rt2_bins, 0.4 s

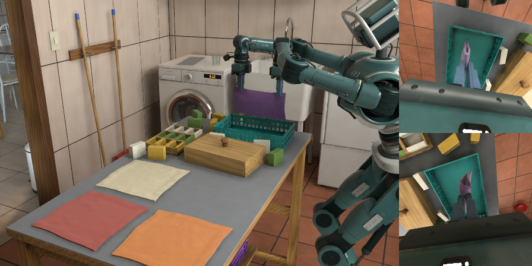R 574 -175 220, 0 0 -100, -30 -96 0, 7. L 398 -126 219, 0 0 -100, 29 96 0, 6. Base. Camera 367 1652 693, 20 -91 -35, -98 -21 -1

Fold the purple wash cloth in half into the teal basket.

0 129 116 119 128 128 135 237 128 114 119 129 129 136 237 128 128 128
